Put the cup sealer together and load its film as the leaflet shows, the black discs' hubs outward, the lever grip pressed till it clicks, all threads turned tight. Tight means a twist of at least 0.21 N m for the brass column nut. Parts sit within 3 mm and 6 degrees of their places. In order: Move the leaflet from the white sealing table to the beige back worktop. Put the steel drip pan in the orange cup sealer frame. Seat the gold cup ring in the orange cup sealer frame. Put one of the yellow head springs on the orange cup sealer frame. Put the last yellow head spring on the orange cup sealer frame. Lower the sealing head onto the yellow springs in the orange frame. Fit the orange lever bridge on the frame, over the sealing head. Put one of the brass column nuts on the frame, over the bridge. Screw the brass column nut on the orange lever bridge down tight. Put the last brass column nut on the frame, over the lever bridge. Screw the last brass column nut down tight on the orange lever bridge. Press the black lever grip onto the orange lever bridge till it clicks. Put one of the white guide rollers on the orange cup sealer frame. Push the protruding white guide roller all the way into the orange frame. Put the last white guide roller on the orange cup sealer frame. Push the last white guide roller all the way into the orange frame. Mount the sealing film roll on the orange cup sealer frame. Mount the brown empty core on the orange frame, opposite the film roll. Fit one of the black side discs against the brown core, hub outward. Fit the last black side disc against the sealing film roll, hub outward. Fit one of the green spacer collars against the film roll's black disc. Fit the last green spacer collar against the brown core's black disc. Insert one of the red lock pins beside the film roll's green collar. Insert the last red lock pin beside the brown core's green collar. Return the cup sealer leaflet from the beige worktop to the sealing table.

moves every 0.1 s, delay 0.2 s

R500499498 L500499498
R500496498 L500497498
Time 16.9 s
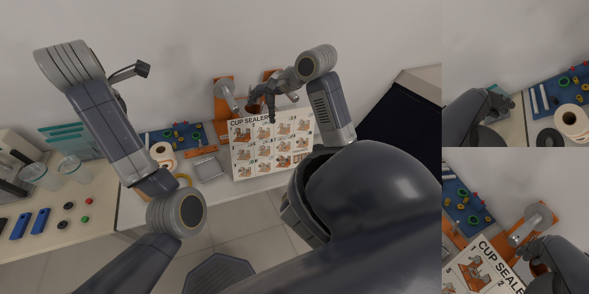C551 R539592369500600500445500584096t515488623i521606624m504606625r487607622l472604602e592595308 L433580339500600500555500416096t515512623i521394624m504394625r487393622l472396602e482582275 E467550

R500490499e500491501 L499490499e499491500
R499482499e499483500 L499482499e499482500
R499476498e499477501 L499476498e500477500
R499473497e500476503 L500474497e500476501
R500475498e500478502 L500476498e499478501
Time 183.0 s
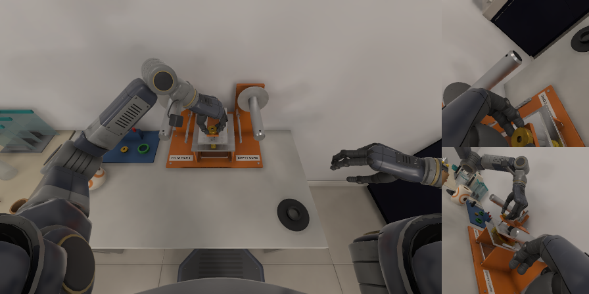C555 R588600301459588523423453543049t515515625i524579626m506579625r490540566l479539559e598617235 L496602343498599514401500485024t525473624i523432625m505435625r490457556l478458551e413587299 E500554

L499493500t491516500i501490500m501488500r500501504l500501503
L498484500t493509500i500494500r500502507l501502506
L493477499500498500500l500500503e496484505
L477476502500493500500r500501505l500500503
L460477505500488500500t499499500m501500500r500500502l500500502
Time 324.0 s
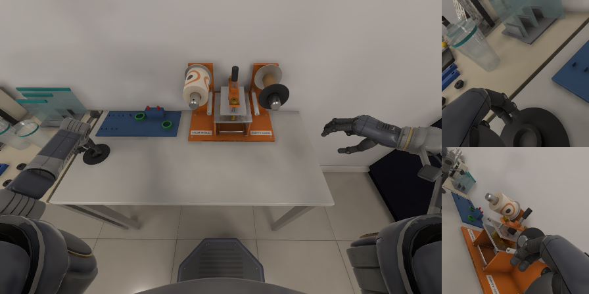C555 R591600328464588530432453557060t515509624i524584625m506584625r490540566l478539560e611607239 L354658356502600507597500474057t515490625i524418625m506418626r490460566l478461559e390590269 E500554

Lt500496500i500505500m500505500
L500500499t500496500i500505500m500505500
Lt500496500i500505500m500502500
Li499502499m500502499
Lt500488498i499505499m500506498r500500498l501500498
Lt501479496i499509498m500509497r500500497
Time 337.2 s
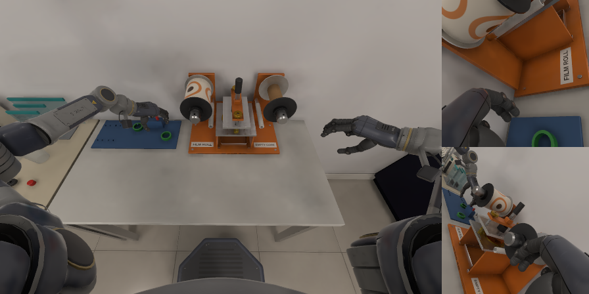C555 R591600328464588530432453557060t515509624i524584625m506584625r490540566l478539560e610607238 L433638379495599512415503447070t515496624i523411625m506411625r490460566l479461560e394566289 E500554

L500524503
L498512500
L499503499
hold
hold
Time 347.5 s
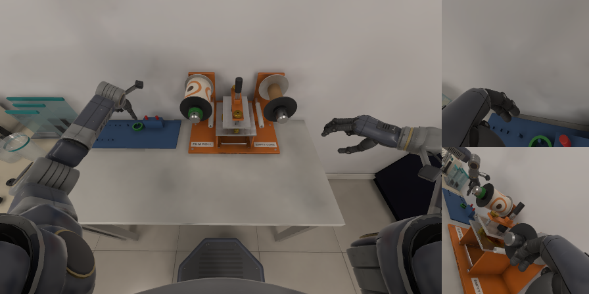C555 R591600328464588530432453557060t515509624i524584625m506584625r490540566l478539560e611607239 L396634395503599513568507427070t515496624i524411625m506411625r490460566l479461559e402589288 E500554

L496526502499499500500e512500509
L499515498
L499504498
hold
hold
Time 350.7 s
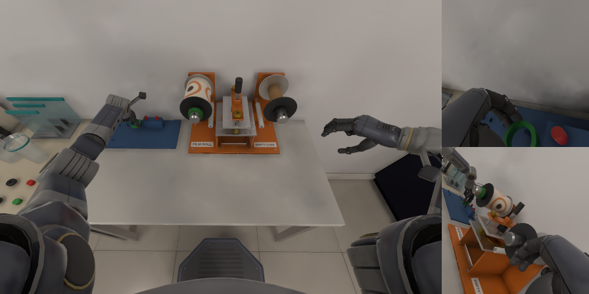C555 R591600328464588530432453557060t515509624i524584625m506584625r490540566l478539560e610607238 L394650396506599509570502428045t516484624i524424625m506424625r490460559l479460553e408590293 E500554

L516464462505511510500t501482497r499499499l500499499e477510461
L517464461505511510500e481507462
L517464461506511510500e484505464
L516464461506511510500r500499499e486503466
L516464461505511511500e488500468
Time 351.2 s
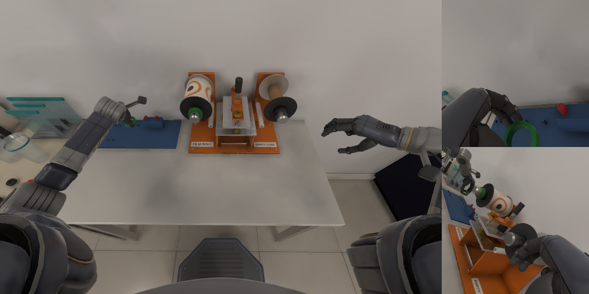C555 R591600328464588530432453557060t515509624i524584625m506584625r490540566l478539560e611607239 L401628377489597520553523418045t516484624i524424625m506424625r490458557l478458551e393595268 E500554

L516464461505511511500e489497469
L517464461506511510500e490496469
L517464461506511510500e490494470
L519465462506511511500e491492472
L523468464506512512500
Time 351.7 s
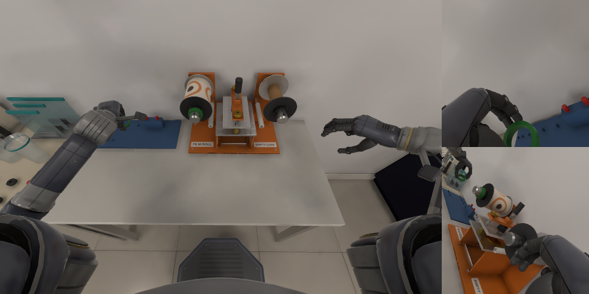C555 R591600328464588530432453557060t515509624i524584625m506584625r490540566l478539560e611607239 L410608356476590535528542414045t516484624i524424625m506424625r490458556l478458551e387594250 E500554

L530472468506512512500
L537477474506512512500
L543483480507513513500e500497508
L549490487507513512500e502501522
L552495492506512511500e507506535
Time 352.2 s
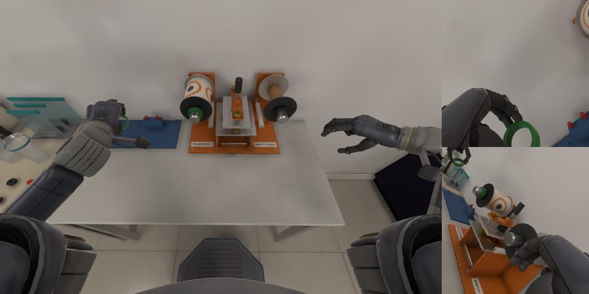C554 R591600328464588530432453557060t515509624i524584625m506584625r490540566l478539560e611607239 L426592340466578553498555417045t516484624i524424625m506424625r490458556l478458551e386592244 E500554

L554499496506511511500e514509544
L554501497506511511500e519510548
L554501497506511511500e523509548
L554501497506511510500e527508547
L554501497507511510500e531506544
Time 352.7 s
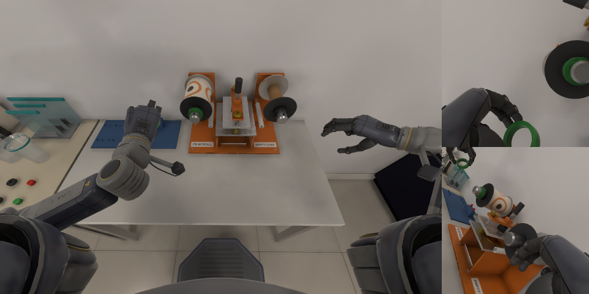C555 R591600328464588530432453557060t515509624i524584625m506584625r490540566l478539560e611607239 L456589338464563569467561428045t516484624i524424625m506424625r490458556l478458551e394596268 E500554

L553501498507511511500e534505540
L553501498506511511500e536503537
L553501497506511510500e536501533
L553501497507511510500e536498530
L552501498507511510500e536496527
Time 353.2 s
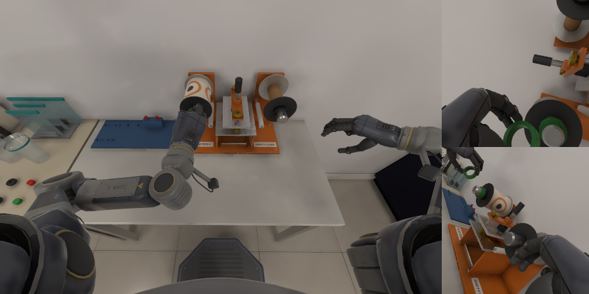C555 R591600328464588530432453557060t515509624i524584625m506584625r490540566l478539560e610607239 L486589338468547583442559444045t516484624i524424625m506424625r490458556l478458551e413599290 E500554

L552501498506511511500e536494524
L552501498506511511500e535493521
L552501497506512510500e534491518
L551503497506512510500e533489516
L551507498507512510500e532489513
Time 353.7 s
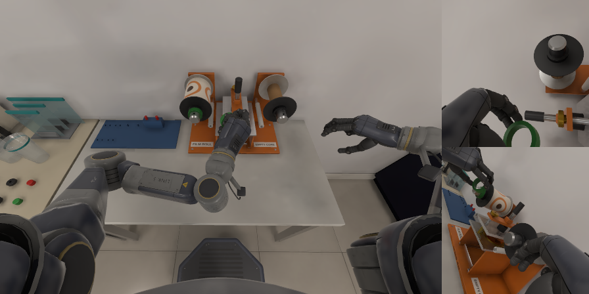C555 R591600328464588530432453557060t515509624i524584625m506584625r490540566l478539560e610607239 L516590338478530593421550465045t516484624i524424625m506424625r490458556l478458551e433596303 E500554

L550512499507512510500e530490510
L548518499506511511500e529491508
L546522500506511511500e527492506
L543522504506511510500e524492504
L533518511505509508500e517492503
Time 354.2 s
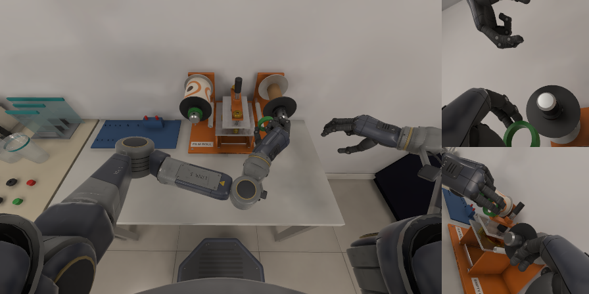C555 R591600328464588530432453557060t515509624i524584625m506584625r490540566l478539560e610607239 L545596338493516598407535488045t516484624i524424625m506424625r490458556l478458551e451591308 E500554

L517511519502506504500e506493503
L504504519e498494503
L498500511
hold
hold
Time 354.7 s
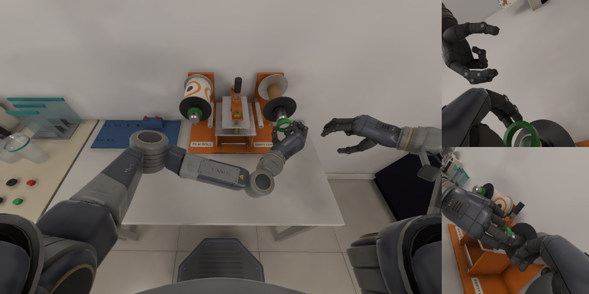C555 R591600328464588530432453557060t515509624i524584625m506584625r490540566l478539560e610607239 L557602345503510599403526500045t516484624i524424625m506424625r490458556l478458551e455588310 E500554

hold
hold
hold
L498500499
hold
hold
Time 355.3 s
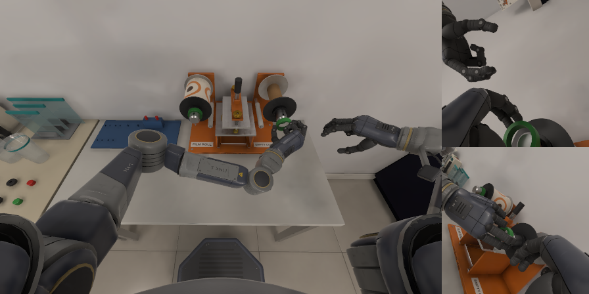C555 R591600328464588530432453557060t515509624i524584625m506584625r490540566l478539560e610607239 L557603345503510599403526500045t516484624i524424625m506424625r490458556l478458551e454588310 E500554

hold
L499499504500499500500
L499499508500498500500
L499499509
L499499508
L498499510
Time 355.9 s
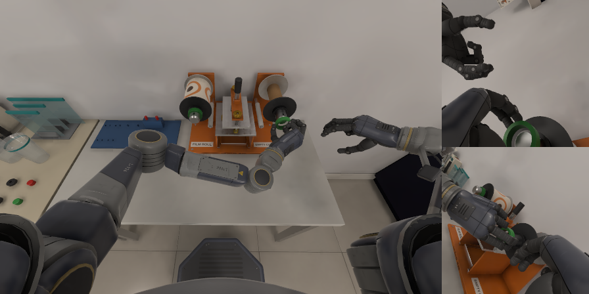C555 R591600328464588530432453557060t515509624i524584625m506584625r490540566l478539560e610607239 L557603348501510599403526498045t516484624i524424625m506424625r490458556l478458551e455588310 E500554

L498498511
L499498513
L499499514
L499500512
L499500509
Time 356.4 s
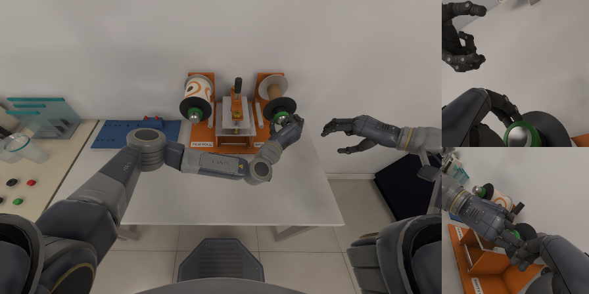C555 R591600328464588530432453557060t515509624i524584625m506584625r490540566l478539560e610607239 L557603355501510599403526498045t516484624i524424625m506424625r490458556l478458551e454587310 E500554

L499499504m499509499r500499499e502496502
hold
hold
hold
Lt501486498i500506500m500507499
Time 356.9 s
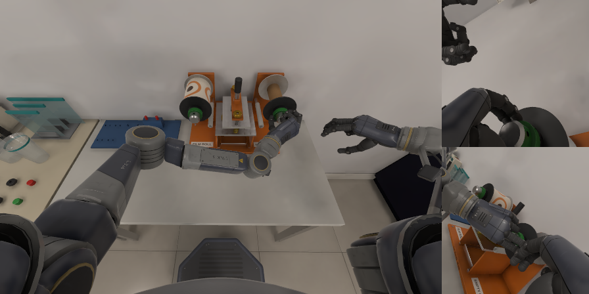C555 R591600328464588530432453557060t515509624i524584625m506584625r490540566l478539560e610607239 L557603358501510599403526498045t516484624i524424625m506424626r490457556l478458551e454585311 E500554

L499499499t500495500i500502500m500502500
Lt500501500i500499500m500499500
L499499499t500502500i500498500m500498500
L499499498t500503500i500497500m500497500
L499499495t500504500i500496500m500496500
L499499489i500495500m500495500r500502504l501502503
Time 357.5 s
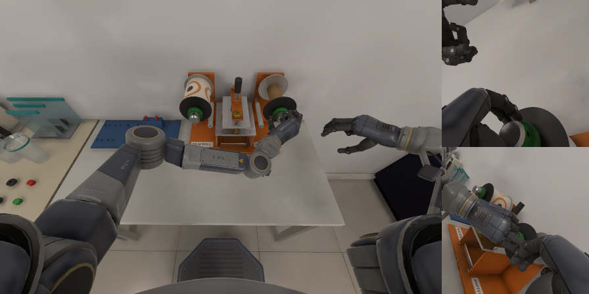C555 R591600328464588530432453557060t515509624i524584625m506584625r490540566l478539560e610607239 L557602358501510599403526498050t516487625i524422626m506421626r490457556l478458551e454586311 E500554

L498499482l500501503
L496496470499499499500r500502507l500502505
L491490461498497498500t499500500r500500504l500501503e502506497
L484479461495495497500r500500504e501502499
L477470465492493495500r500500502l500500502
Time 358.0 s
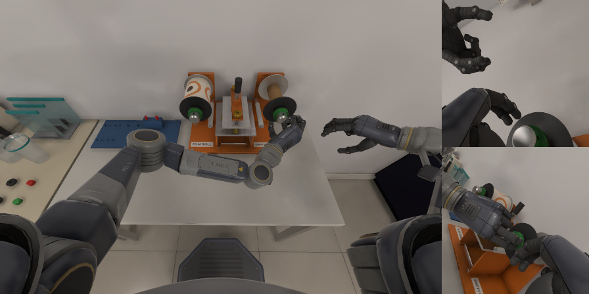C555 R591600328464588530432453557060t515509624i524584625m506584625r490540566l478539560e610607239 L556601348500512599404527497058t516490625i524417626m506417626r490459562l478460556e454588310 E500554

L473466468492491494500r500500502
L470466470491490494500r500500502
L465467476490490493500l501500501
L459470484490489492500l501500501e499501499
L454477497490488492500e489501500
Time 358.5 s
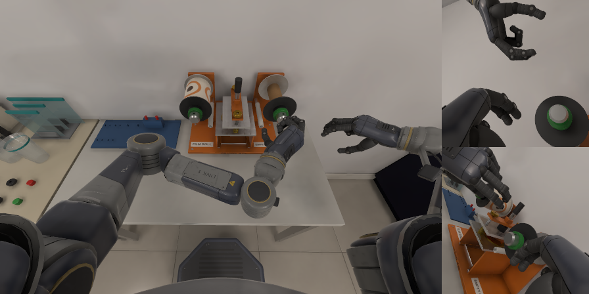C555 R591600328464588530432453557060t515509624i524584625m506584625r490540566l478539560e610607239 L540584329487529595409536477058t515490625i524417625m506417626r490459566l478460558e454591309 E500554

L451484509490489493500l500500501e478503498
L451491519490490493500e469506495
L452495525491490493500e464508492
L453497527491491494500e463508489
L454497526492491494500e465507488
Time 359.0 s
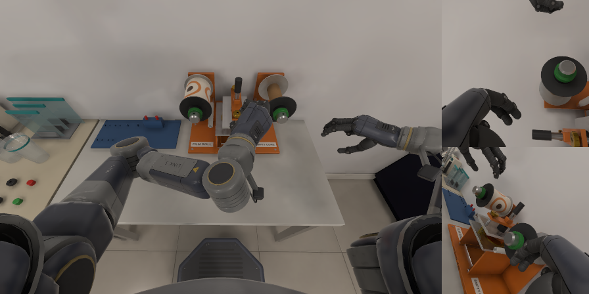C555 R591600328464588530432453557060t515509624i524584625m506584625r490540566l478539560e610607239 L514577334475549584422541453058t515490625i524417625m506417626r490459566l478461559e440593306 E500554

L454498526492491494500e467506486
L454498527492492494500
L454498528492492494500
L454498527492491494500
L453498527491491494500
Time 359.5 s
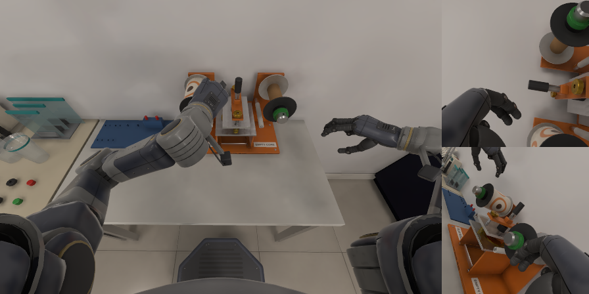C555 R591600328464588530432453557060t515509624i524584625m506584625r490540566l478539560e610607239 L491577347470563571434540437058t515490625i524417625m506417626r490459566l478461559e425596300 E500554

L454498527492492494500e480498490
L454498527492492494500e481495492
L453498527492491494500
L453501528492491494500
L455504528491491494500
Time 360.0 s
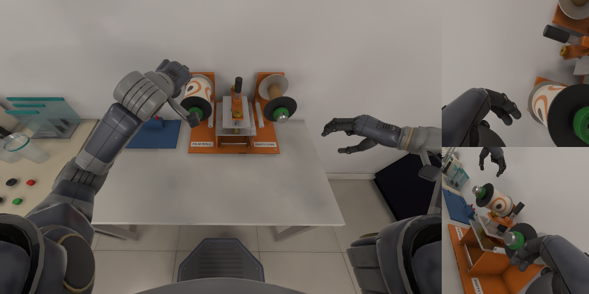C555 R591600328464588530432453557060t515509624i524584625m506584625r490540566l478539560e610607239 L463577364468579553452534419058t515490625i524417625m506417626r490459566l478461559e413596293 E500554

L457510529491491493500
L460517529491491493500
L464525528491491493500e497498499
L468531528492491494500
L473536526492491494500
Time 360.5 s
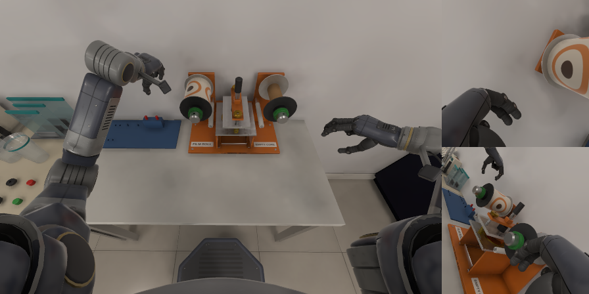C555 R591600328464588530432453557060t515509624i524584625m506584625r490540566l478539560e610607239 L441585379472591532471523407058t515490625i524417625m506417626r490459566l478461559e410594292 E500554

L478540525492491494500
L480543524492491494500
L481544524492492494500
L481543524493492494500
L483543523493492495500
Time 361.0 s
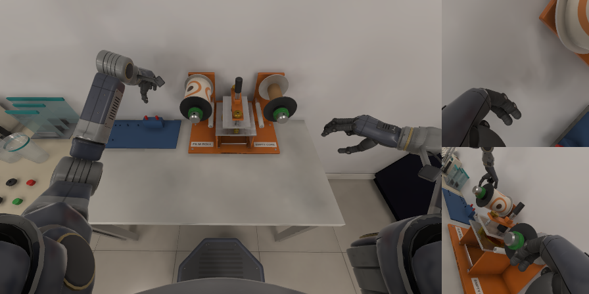C555 R591600328464588530432453557060t515509624i524584625m506584625r490540566l478539560e610607239 L428608393480597512489509401058t515490625i524417625m506417626r490459566l478461559e414594294 E500554

L486544518494494496500e510493511
L490543512496496497500
L495536506499497499500
L499527502
L500515500m501498499
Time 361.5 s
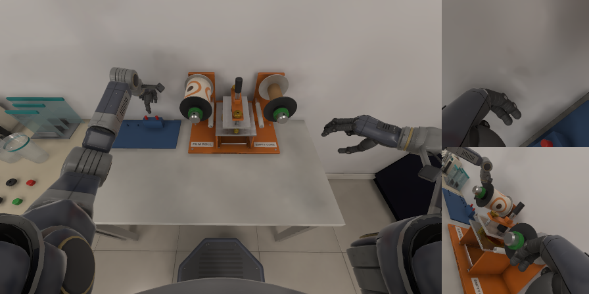C555 R591600328464588530432453557060t515509624i524584625m506584625r490540566l478539560e610607238 L421631401487599500500500400057t515490625i524417625m506418626r490459566l478461559e419593299 E500554

L501505500
hold
Lm501497500
Lt500496500i499504500m500503500
L502502500t500495500i499505500m500505500
L502505500i500505500
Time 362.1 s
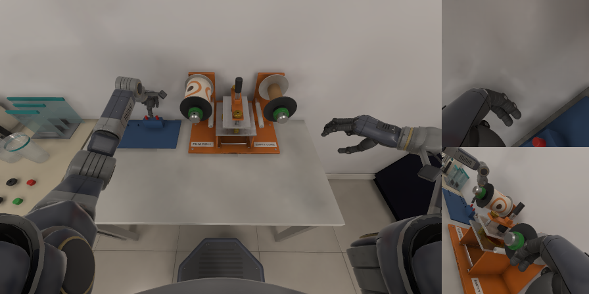C555 R591600328464588530432453557060t515509624i524584625m506584625r490540566l478539560e611607239 L421635402486599501501501400057t515490625i524417626m506419625r490459566l478461559e419594298 E500554

L501506499t500496500i500505500m500505500
L501506498t500496500i500505500m500505500
L501507498t500496500i500505500m500505500
L501507498t500495500i500505500m500505500
L501507498t500495500i500505500m500505500
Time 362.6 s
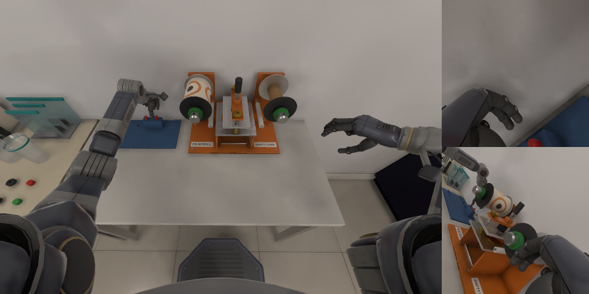C555 R591600328464588530432453557060t515509624i524584625m506584625r490540566l478539560e610607238 L421638401486599500500500400041t515483625i524426626m506427625r490459566l478461559e420595298 E500554

L500507499t500495500i500506500m500505500
L500507499t500495500i500506500m500505500
L500507498t500495500i500506500m500505500
L500506498t500494500i500506500m500505500
L500505498t500494500i500506500m500505500
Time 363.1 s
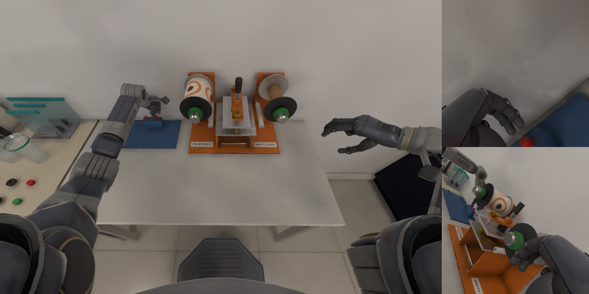C555 R591600328464588530432453557060t515509624i524584625m506584625r490540566l478539560e610607238 L422643401486599500500500400026t515476625i524434626m506435625r490459566l478461559e421597297 E500554

L501503499t500494500i500506500m500505500
L500502499t500494500i500506500m500505500
L500501499t500494500i500506500m500505500
L500501498t500496500i500506500m500505500
Lt500496499i500502499m500501499
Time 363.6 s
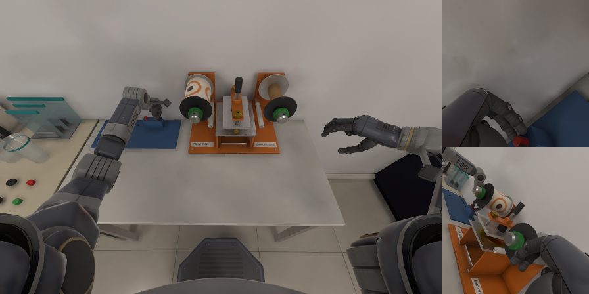C555 R591600328464588530432453557060t515509624i524584625m506584625r490540566l478539560e610607238 L422645401486599500500500400009t515467625i524444626m506442626r490459566l478461559e422597297 E500554

L499501499t500492497i499502498m500503498r500500498l501500499
Lt501488496i499503498m500506497r500500497l501500497
Lt501488496m500506497r500500497
Lt500493498i499502499m500505498r500500497l500500497
Lr500500497
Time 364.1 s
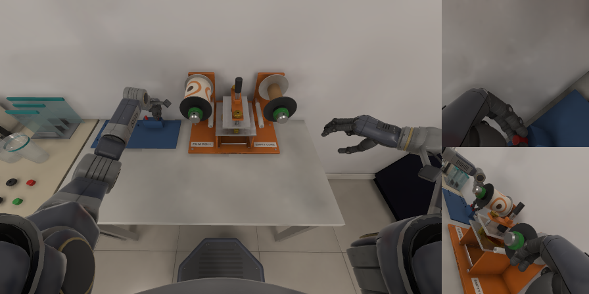C555 R591600328464588530432453557060t515509624i524584625m506584625r490540566l478539560e610607239 L422645401486599500500500400005t516465624i524447625m506443625r490459564l479460557e422597297 E500554

Lr500500497l500500498
Lr500500497l501499498
hold
Lr500499498l500499498
L500500498
hold
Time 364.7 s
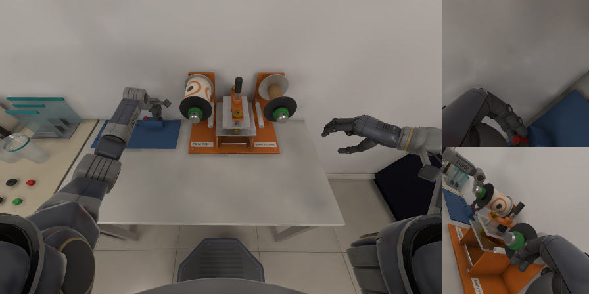C555 R591600328464588530432453557060t515509624i524584625m506584625r490540566l478539560e610607239 L422645401486599500500500400005t516465624i523446625m507443625r490459559l479459553e422597297 E500554

Lr499499499l500499499
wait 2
L500489499
L500475499
L500460499500501500500
L502452496500502500500e490485505
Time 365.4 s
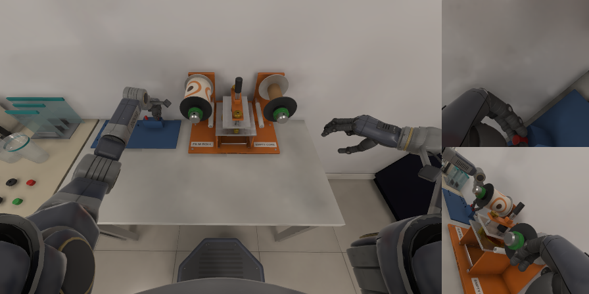C555 R591600328464588530432453557060t515509624i524584625m506584625r490540566l478539560e610607238 L422644401486599500500500400005t516465624i523446625m507443625r490458557l478458552e422597297 E500554

L508453486500507500500
L513458474499512500500i500502500m499506497r500499499
L517462468499516500500t499491497
L519463466500518499500t499490497i500503499m499507497l500500499
L519464466499518499500m500507497
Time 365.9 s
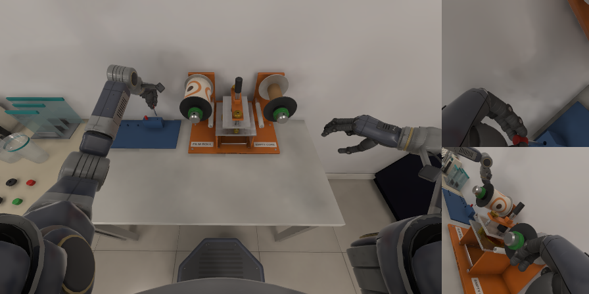C555 R591600328464588530432453557060t515509624i524584625m506584625r490540566l478539560e610607238 L427619394486599502487500401005t516465624i524446625m506443625r490457557l478458552e414594294 E500554

L519464466499518500500
L520464466499518500500
L519464466499518500500e491490500
L519463466499518499500e491488501
L519464466499518499500e494487504
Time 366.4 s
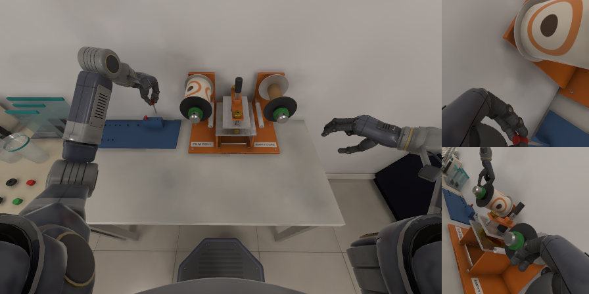C555 R591600328464588530432453557060t515509624i524584625m506584625r490540566l478539560e611607239 L438599375487599507455500411005t516465624i524447625m506443625r490457556l478458551e409593292 E500554

L520465467499517500500e497486507
L522465469499518500500e499484510
L528470474499519499500e504484513
L534475480500518499500e504481513
L541482489500518500500e506478515
